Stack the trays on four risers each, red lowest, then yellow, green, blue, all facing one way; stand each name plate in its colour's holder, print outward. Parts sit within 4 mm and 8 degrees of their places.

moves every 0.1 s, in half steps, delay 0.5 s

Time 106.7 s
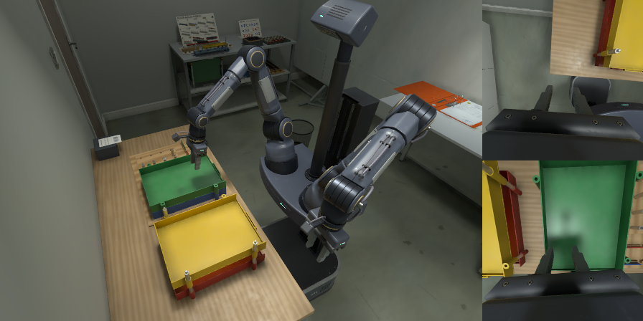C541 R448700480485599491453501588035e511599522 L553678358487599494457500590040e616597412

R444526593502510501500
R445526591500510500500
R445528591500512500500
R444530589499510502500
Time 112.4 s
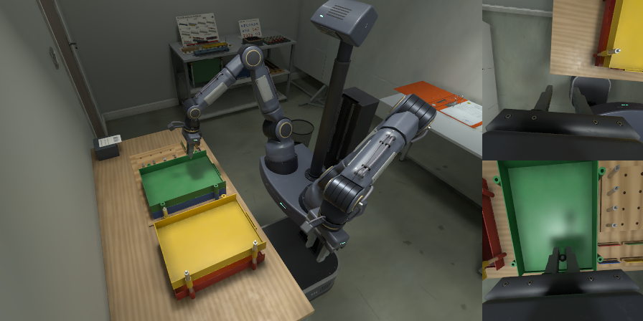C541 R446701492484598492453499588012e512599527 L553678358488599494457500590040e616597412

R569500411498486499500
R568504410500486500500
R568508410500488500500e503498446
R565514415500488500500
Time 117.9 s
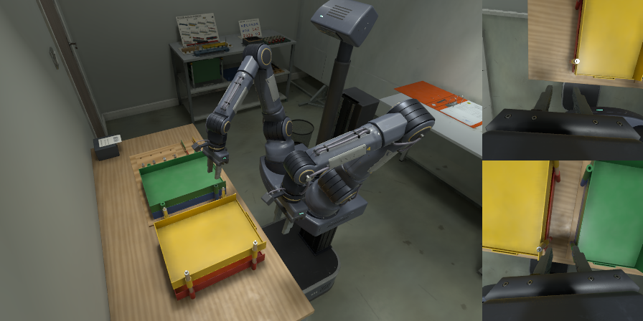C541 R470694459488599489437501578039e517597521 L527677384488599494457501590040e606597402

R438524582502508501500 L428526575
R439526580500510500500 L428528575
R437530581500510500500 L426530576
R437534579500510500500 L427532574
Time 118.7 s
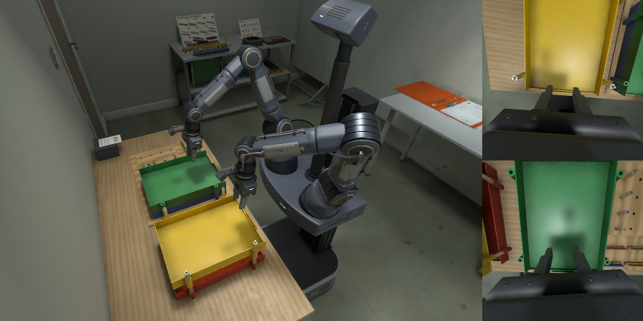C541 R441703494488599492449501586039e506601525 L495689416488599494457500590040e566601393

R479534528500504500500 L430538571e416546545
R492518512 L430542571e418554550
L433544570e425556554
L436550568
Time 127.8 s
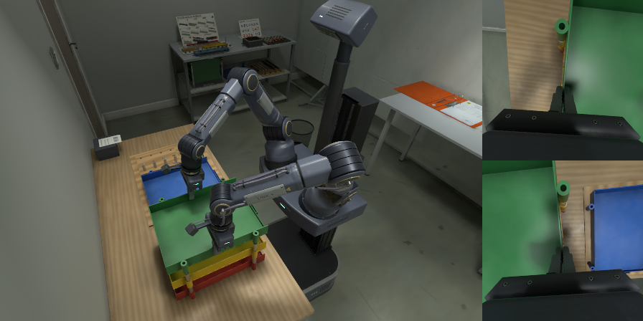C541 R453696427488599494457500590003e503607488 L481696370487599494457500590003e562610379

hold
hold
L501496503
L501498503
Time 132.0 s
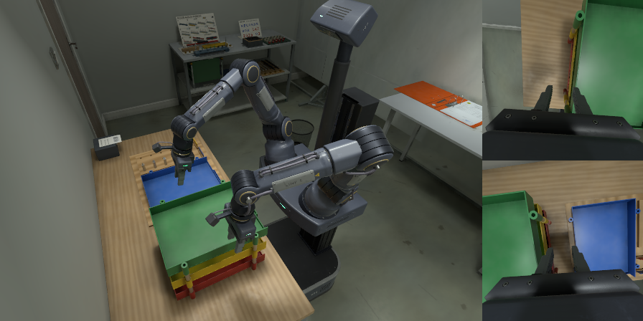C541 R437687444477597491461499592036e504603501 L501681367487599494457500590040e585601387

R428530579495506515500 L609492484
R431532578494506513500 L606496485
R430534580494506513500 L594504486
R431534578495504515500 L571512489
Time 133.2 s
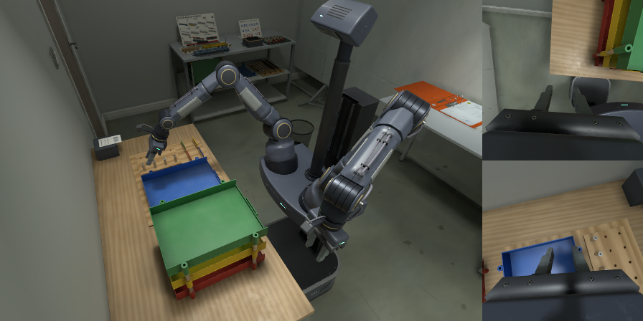C541 R391707493449585486472499596036e484617520 L553678358487599494456500590040e613596415

R485536519
R495516506
hold
hold
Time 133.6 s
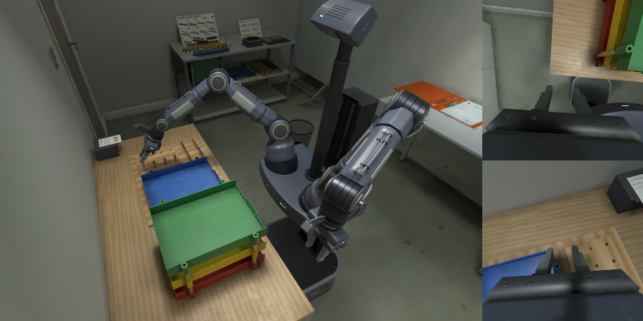C541 R377718509441579485475500597036e475629530 L553678358487599493456500590040e613596415

hold
L502500501
hold
R503496499 L503500499
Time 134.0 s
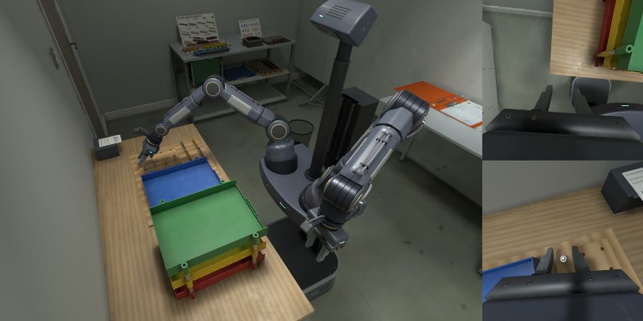C541 R374725512439578485476500597036e473633531 L553678358487599493456500590040e613596415

hold
R503496499
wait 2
R504520500
R504542500
R504552502
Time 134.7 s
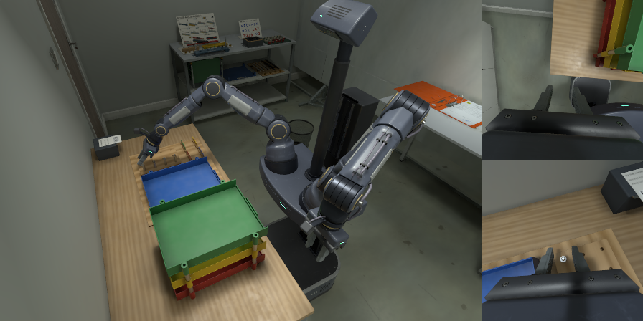C541 R374724512439578485476500597036e473633531 L553678358487599493456500590040e613596415

R502546501
R503528499
hold
hold
R502498501500500500464
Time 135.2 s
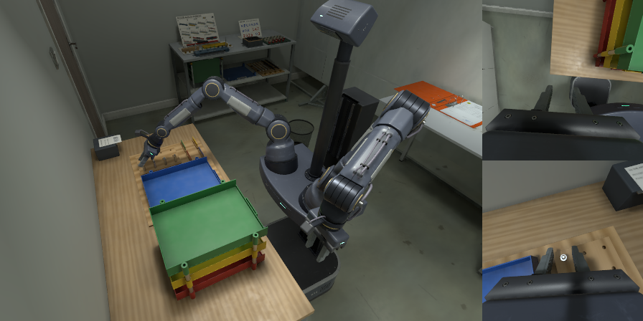C541 R374730512439578485476500597036e471637531 L553678358487599493456500590040e613596415

hold
hold
hold
hold
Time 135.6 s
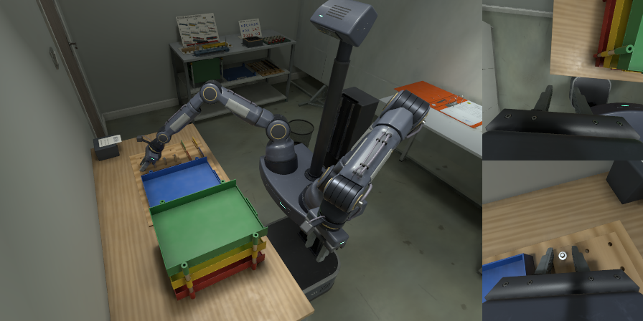C541 R374735512439578485476500597036e469639531 L553678358487599493456500590040e613596415

hold
hold
hold
R502494501
R503476499
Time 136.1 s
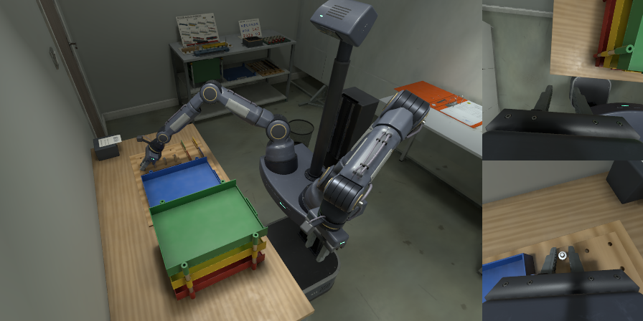C541 R374735512439578485476500597013e469639531 L553678358487599493456500590040e613596415

R505452494
R513428475500496500500
R525416454501494498500
R535420437502492496500
R542426422500492496500 L503500499
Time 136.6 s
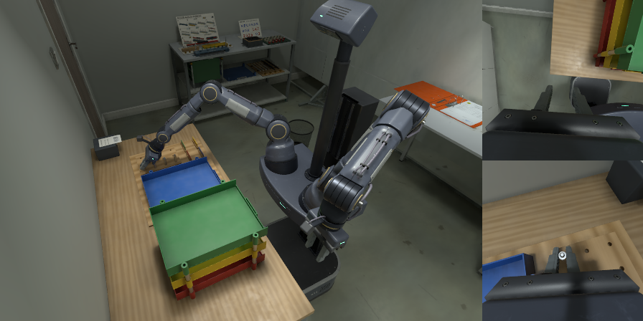C541 R374734512439578485476500597012e470638531 L553678358487599493456501590040e613596415

R545436417501490494500
R545442415504490491500
R548446414505490489500
R551450411504490486500
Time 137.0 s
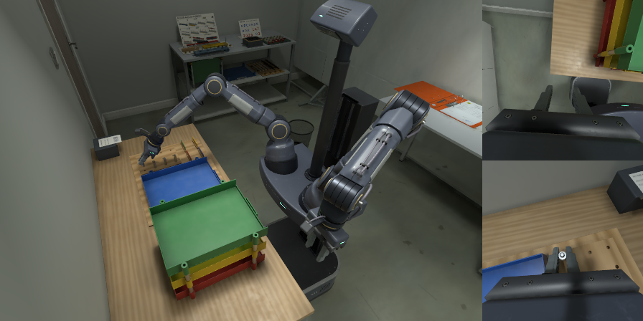C541 R379718503440578483472500596012e476626527 L553678358487599493456501590040e613596415

R551452411504488486500
R551456409504488486500
R553458408507490485500
R552460410507490485500
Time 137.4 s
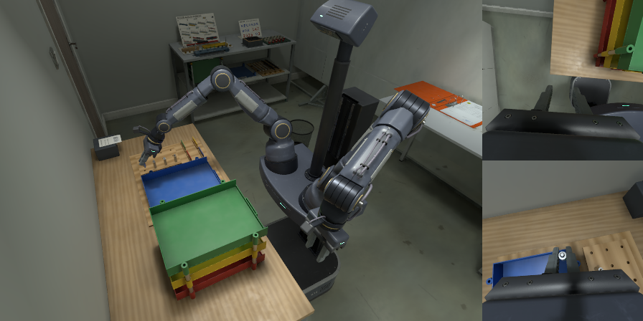C541 R388706486446582481466500594012e484617518 L553678358487599493456501590040e613596415

R552462410506488487500
R551464407505488489500
R552464405504488491500
R552464405503490493500
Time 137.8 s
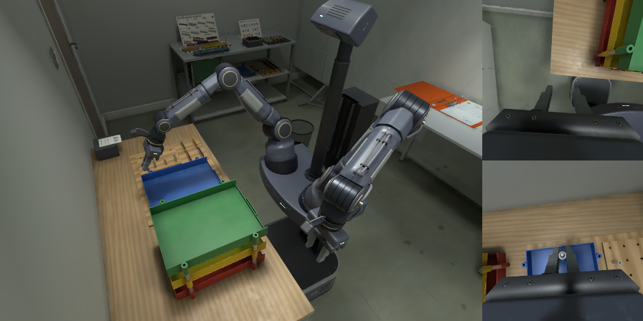C541 R399697466457588480458500591012e489612509 L553678358487599493456501590040e613596415

R551466407502490496500
R551468407500488500500
R550470404499488502500
R548470405496488505500
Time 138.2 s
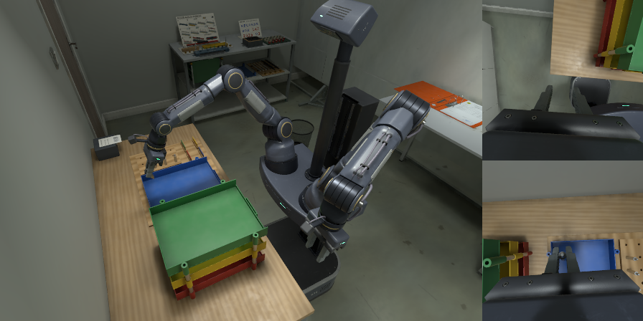C541 R410689447466592481451500587012e492611500 L553678358487599493456500590040e613596415

R549472403495488506500
R550472406494488508500
R549474402491488511500
R549476402490488513500
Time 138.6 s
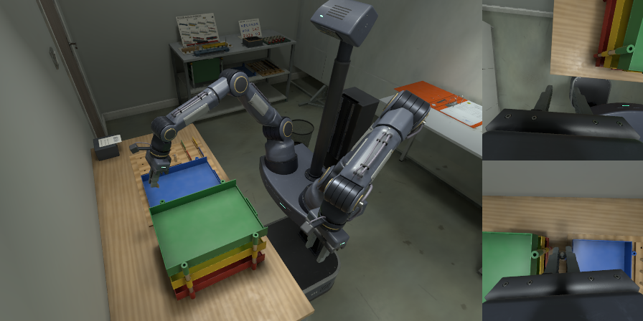C541 R421682427468592479444500583012e495611491 L553678358487599493456500590040e613596415

R549478402488488512500
R549480402488488512500
R549484402488488512500
R550488400489488510500
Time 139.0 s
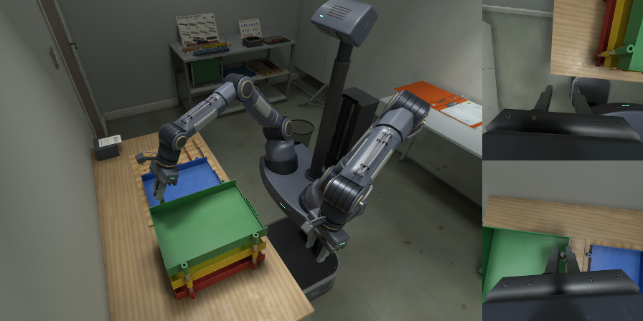C541 R431677406465589472437500578012e500612483 L553678358487599493456500590040e613596415

R549494402489488510500
R551500402491488509500
R550512404493490506500
R547526412494490504500
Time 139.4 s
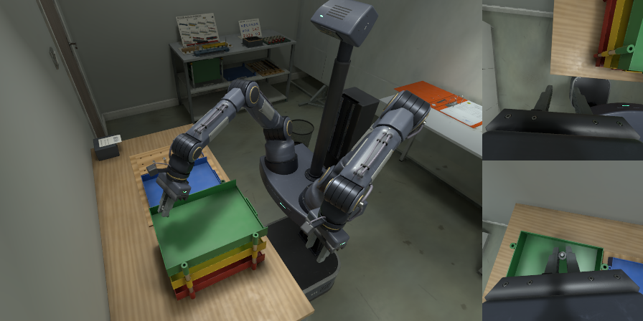C541 R441673384460584462431500572012e505614473 L553678358487599493456500590040e613596415

R533542438497492503500
R519542467
R507528490500498500500
hold
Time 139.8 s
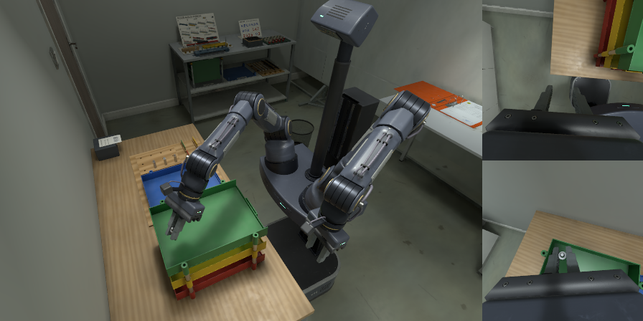C541 R452674363459579454425500566012e509621461 L553678358487599493456500590040e613596415

hold
hold
R501498503
hold
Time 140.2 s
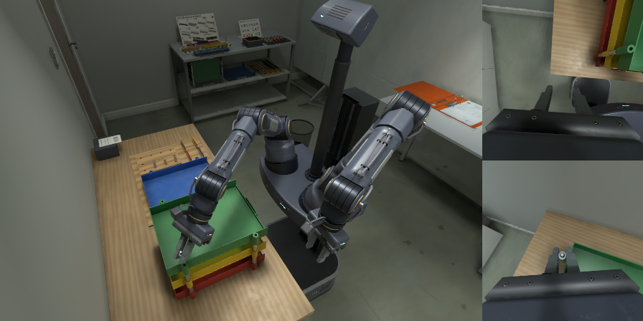C541 R457682353460578451423500563012e511628454 L553678358487599493456500590040e613596415

hold
R502500505
R501504507
R502506505
R500510504
R501510503
R501510503
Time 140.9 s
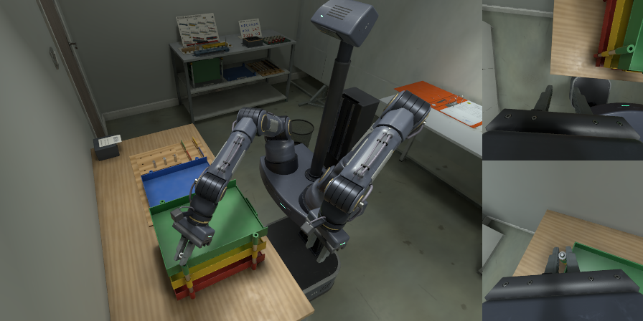C541 R457682353460578451422500563012e511628454 L553678358487599493456500590040e613596415

R501510503
R501510503
R501506503
hold
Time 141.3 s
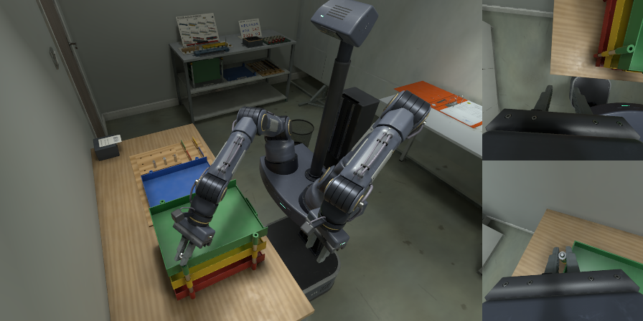C541 R457684354460578451422500563012e511628454 L553678358487599493456500590040e613596415

hold
hold
R501500503500500500523
hold
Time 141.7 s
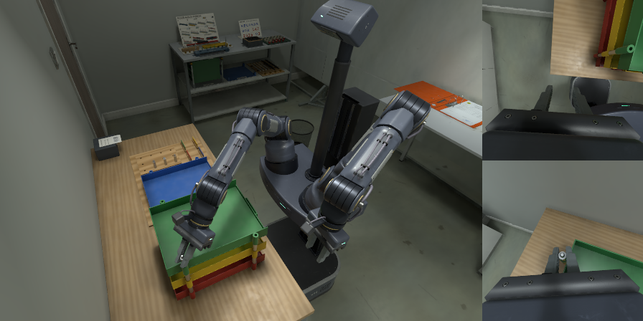C541 R457686354460578451422500563012e511629454 L553678358487599493456500590040e613596415

hold
hold
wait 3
R501480503
R501452503
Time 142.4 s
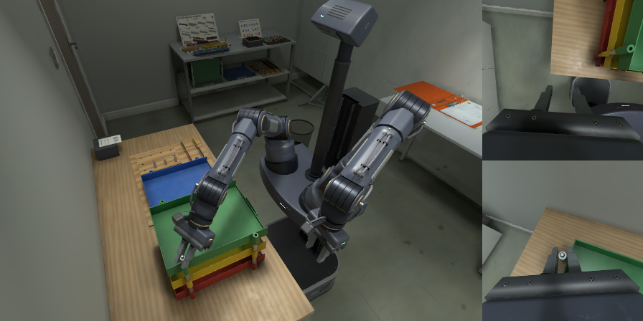C541 R457687354460578451422500563031e511629454 L553678358487599493456500590040e613596415

R499432511
R494426523501502498500
R482438549502506496500
R468458580502508495500
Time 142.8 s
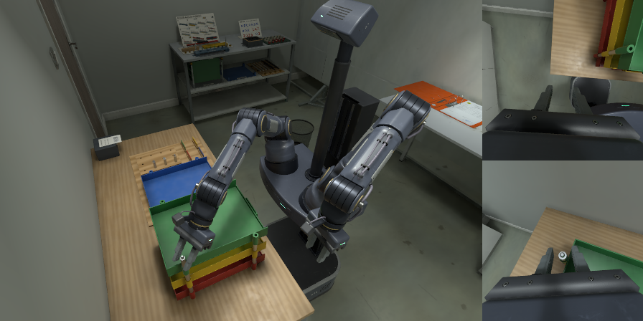C541 R457686354460578451422500563035e511629454 L553678358487599493456500590040e613596415

R461478601503510493500
R456490610506512492500
R457504608506512492500
R458508606506512492500
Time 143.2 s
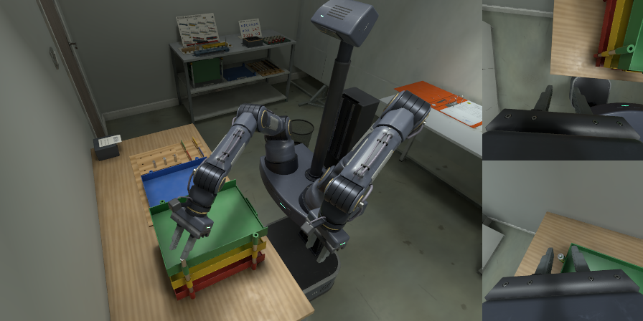C541 R455672358460579453424500565035e510624458 L553678358487599493456500590040e613596415

R456512610506512492500
R458514606506512492500
R457518608506512492500
R457520608504512491500
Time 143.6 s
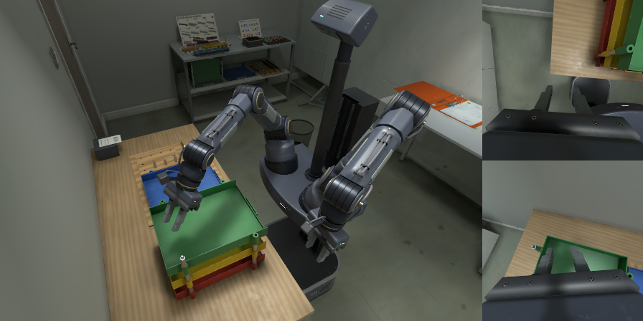C541 R446670380461582458429502570035e507613472 L553678358487599493456500590040e613596415

R458522606504512491500
R458522606506512492500
R462524603505510494500
R461526605505510494500
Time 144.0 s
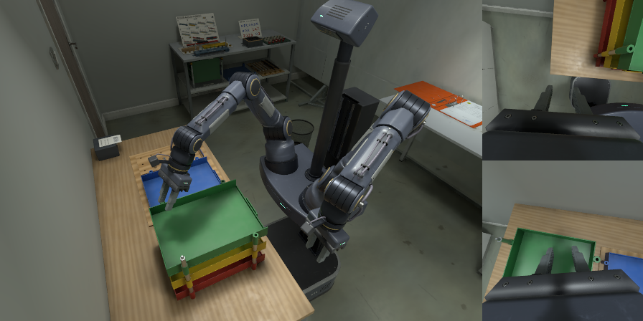C541 R437673402463586465436503577035e504608485 L553678358487599493456500590040e613596415

R458528606506512492500
R458528606506512492500
R459530604506512492500
R459530604503512493500
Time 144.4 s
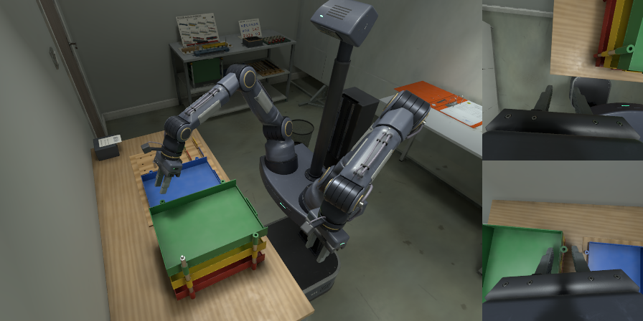C541 R428678424465589471442504582035e501606496 L553678358487599493456500590040e613596415

R460532603503512493500
R461534605506510492500
R463536600506510492500
R460538603506512492500
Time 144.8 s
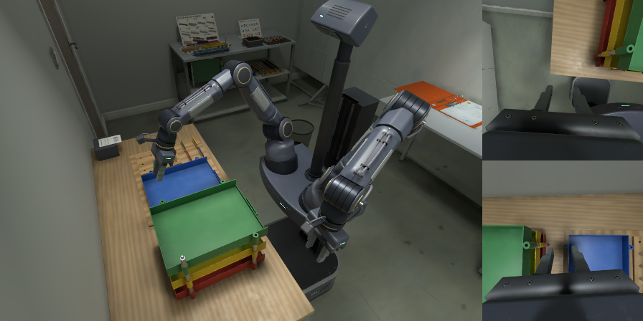C541 R418684446468592477450504586035e497607504 L553678358487599493456500590040e613596415

R461538599505512494500
R461540599505510494500
R462542597505510494500
R462544597505512494500
